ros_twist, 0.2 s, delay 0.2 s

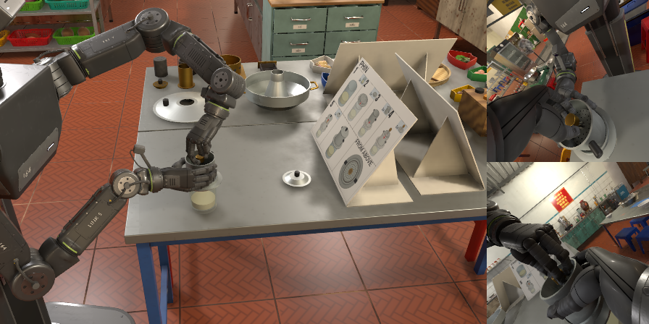R 481 132 141, 41 91 -12, 91 -41 0, 72, tips 13 -4 104, 18 81 105, 4 81 105, -11 81 102, -23 78 90. L 480 133 161, 0 1 -100, 58 82 1, 18, tips 12 -22 105, 21 -53 106, 5 -53 106, -8 -36 47, -18 -35 43. Base. Camera 726 -898 836, -11 83 -55, 99 13 0

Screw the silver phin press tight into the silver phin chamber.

right_twist: {linear: {x: 0.000, y: 0.000, z: 0.000}, angular: {x: 0.00, y: 0.00, z: 0.00}}
right_gripper: {position: 0.057}
right_thumb: {thumb_x: 0.000, thumb_y: 0.000, thumb_z: 0.000}
right_index: {index_x: 0.000, index_y: 0.000, index_z: 0.000}
right_middle: {middle_x: 0.000, middle_y: 0.000, middle_z: 0.000}
right_ring: {ring_x: 0.000, ring_y: 0.000, ring_z: 0.000}
right_little: {little_x: 0.000, little_y: 0.000, little_z: 0.000}
left_twist: {linear: {x: 0.003, y: 0.001, z: -0.001}, angular: {x: 0.03, y: 0.00, z: 1.93}}
left_gripper: {position: 0.030}
left_thumb: {thumb_x: -0.002, thumb_y: 0.012, thumb_z: -0.005}
left_index: {index_x: -0.001, index_y: -0.024, index_z: -0.005}
left_middle: {middle_x: 0.000, middle_y: -0.019, middle_z: -0.005}
left_ring: {ring_x: 0.000, ring_y: 0.006, ring_z: 0.016}
left_little: {little_x: -0.001, little_y: 0.005, little_z: 0.015}
cmd_vel: {linear: {x: 0.000, y: 0.000}, angular: {z: 0.00}}
